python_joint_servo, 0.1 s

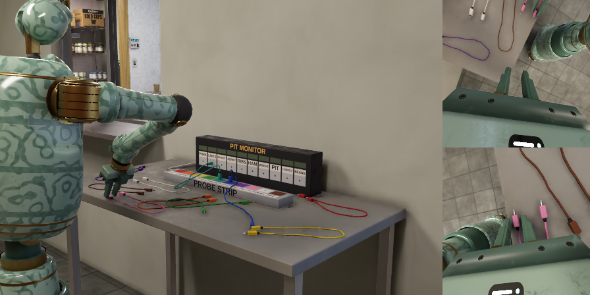R joints 92 7 -119 99 82 -38 22, 374 106 842, 0 50 -87, 100 0 0, 22. L joints 120 89 -98 120 145 -110 -8, 367 367 1083, 6 -29 -96, -98 -22 0, 23. Torso joints 327. Base. Camera -594 -1349 1311, 72 68 -18, 69 -73 0
right.servo_j([1.600, 0.114, -2.070, 1.733, 1.428, -0.670, 0.378])
right.gripper.move(0.022)
left.servo_j([2.092, 1.546, -1.707, 2.101, 2.535, -1.912, -0.138])
left.gripper.move(0.023)
torso.move(0.327)
base.move(0.000, 0.000, 0.000)

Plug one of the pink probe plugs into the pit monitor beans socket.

right.servo_j([1.579, 0.112, -2.076, 1.719, 1.406, -0.663, 0.377])
